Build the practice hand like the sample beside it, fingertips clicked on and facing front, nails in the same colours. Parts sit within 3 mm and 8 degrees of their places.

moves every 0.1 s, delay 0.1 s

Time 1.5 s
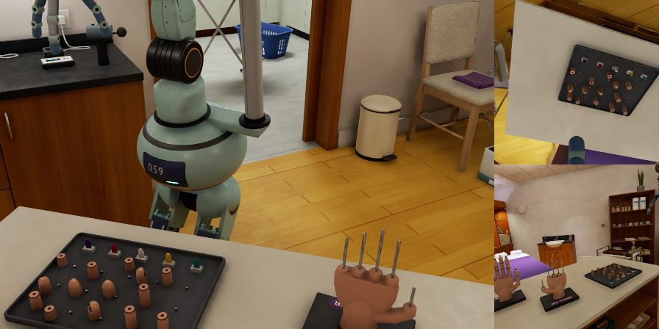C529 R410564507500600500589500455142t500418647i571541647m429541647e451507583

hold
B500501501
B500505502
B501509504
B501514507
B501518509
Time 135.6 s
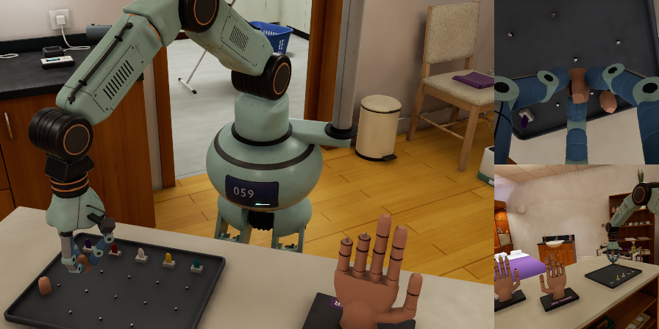C529 R434641430500600499408500461016t500485646i514508646m486508645e477541497

R546471492500499500500
R548473491500499500500
R549475491501498499500
R550476491
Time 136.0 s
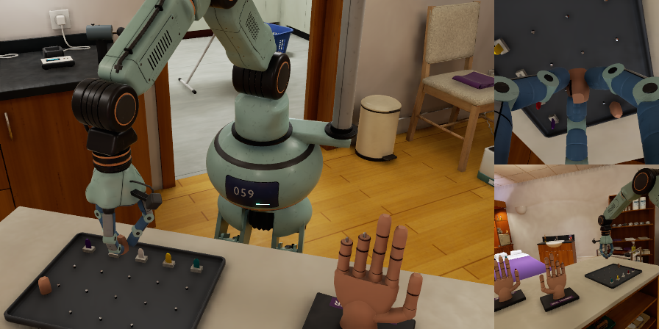C529 R454629426500600499409499460016t500485646i514508646m486508645e488533500

R549478491500499500500
R549479491500498500500
R551479491
R551480491500499499500
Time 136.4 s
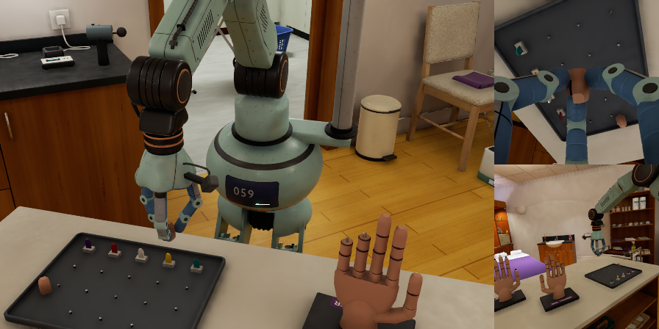C529 R479618422499600499410499457016t500485646i514508646m486508645e498529503

R551481491500499499500
R552482490500498499500
R552483490
R551484491500498500500
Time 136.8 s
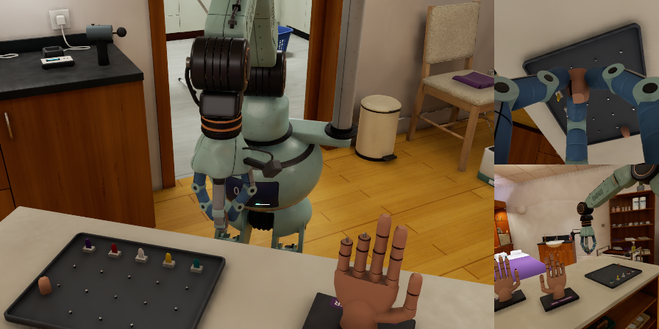C529 R498611419500600499411499455016t500485646i514508646m486508645e506527503

R552484490
R553484490500499499500i477485484
R553485491500499499500
R553486491500498499500
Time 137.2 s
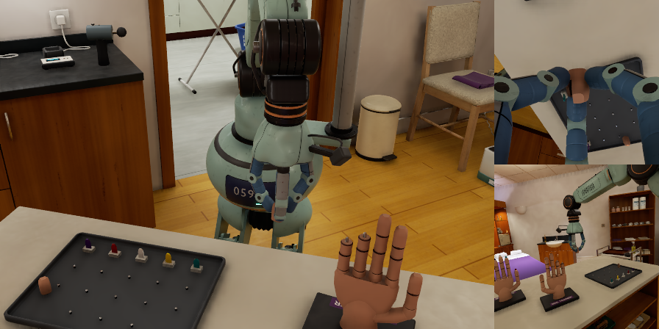C529 R521604415500600499411499454016t500485646i514508646m486508645e515529500

R551488491500498500500
R549490491
R540493492500499499500
R527497495
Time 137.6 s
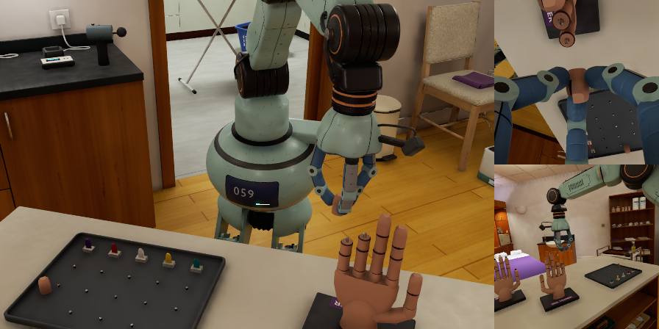C529 R543599411499600499412499452016t500485646i514508646m486508645e524535495

R514499497
R505500499
hold
hold
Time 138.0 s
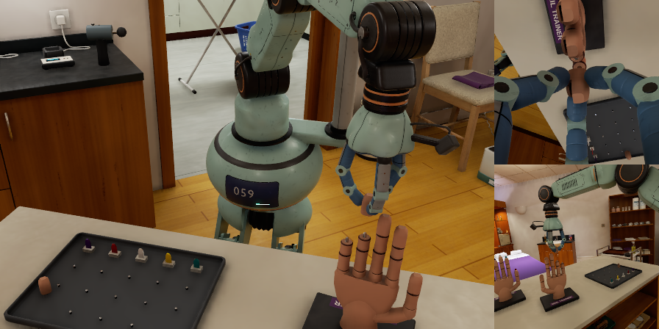C529 R548598410500600499413500451016t500485646i514508646m486508645e525536494

hold
R500500500
R500501500
R501505500501499500500
R501510501501498499500
R500515500501498499500
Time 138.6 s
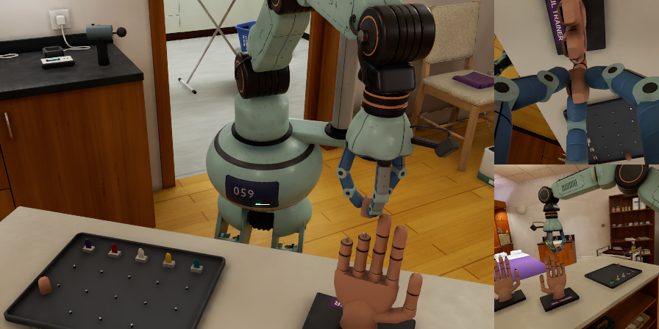C529 R548601411501600501414501450016t500485646i514508646m486508645e525537494

R500518500
R500517500
R500512500
hold
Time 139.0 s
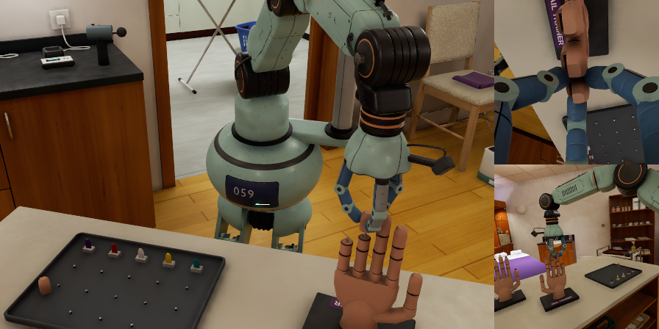C529 R548607410501600501414501449016t500485646i514508646m486508645e525537493

R500502500
hold
hold
R500503500
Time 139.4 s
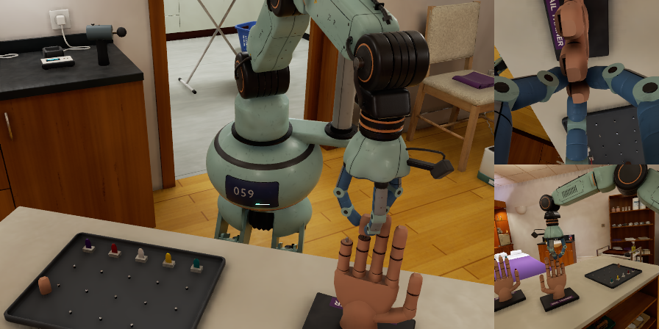C529 R548608410501600501414501449016t500485646i514508646m486508645e525537493

R500505500501501500500m522486484
R500508500
R500510500
R500513501
